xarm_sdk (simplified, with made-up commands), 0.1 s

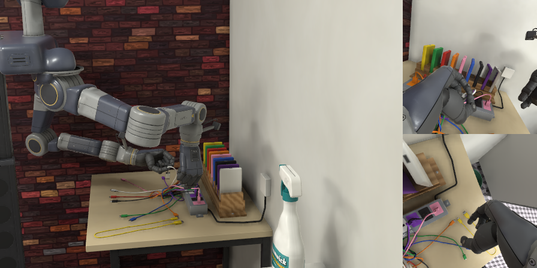R 446 -189 139, -26 58 -77, 16 -76 -63, 18, tips 15 24 124, 15 69 125, 7 44 74, -10 40 66, -21 40 59. L 446 -40 126, 38 -80 -46, -92 -29 -27, 0, tips 17 -38 106, 19 -50 108, 7 -45 63, -10 -43 56, -22 -42 51. Base. Camera -72 -1752 739, 34 91 -26, 94 -35 -1
right.set_servo_cartesian([445.5, -189.4, 139.2, -140.8, 6.0, 16.6])
right.set_gripper_position(156)
right.move_thumb(15.0, 24.0, 124.3)
right.move_index(15.4, 69.4, 125.0)
right.move_middle(6.5, 44.0, 74.2)
right.move_ring(-9.9, 40.1, 65.9)
right.move_little(-21.1, 39.5, 59.2)
left.set_servo_cartesian([446.1, -39.7, 125.8, -149.8, -58.1, -99.1])
left.set_gripper_position(0)
left.move_thumb(17.5, -38.1, 106.4)
left.move_index(19.3, -49.7, 108.0)
left.move_middle(6.9, -45.5, 62.7)
left.move_ring(-10.3, -42.8, 56.0)
left.move_little(-22.3, -42.1, 50.9)
base.move(0.0, 0.0, 0.0)

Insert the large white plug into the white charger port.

right.set_servo_cartesian([445.9, -192.8, 138.6, -140.2, 6.1, 15.7])
right.set_gripper_position(160)
right.move_thumb(15.0, 23.3, 123.8)
right.move_index(15.1, 70.2, 125.6)
right.move_middle(6.5, 44.0, 74.3)
right.move_ring(-9.9, 40.1, 65.8)
right.move_little(-21.7, 39.5, 59.3)
left.set_servo_cartesian([441.7, -36.0, 122.4, -136.8, -50.7, -120.2])
left.set_gripper_position(1)
left.move_thumb(18.4, -45.9, 102.5)
left.move_index(21.3, -41.7, 102.2)
left.move_middle(6.9, -45.5, 62.6)
left.move_ring(-10.7, -43.2, 56.3)
left.move_little(-22.0, -42.1, 50.9)
base.move(-0.2, -0.1, 0.0)
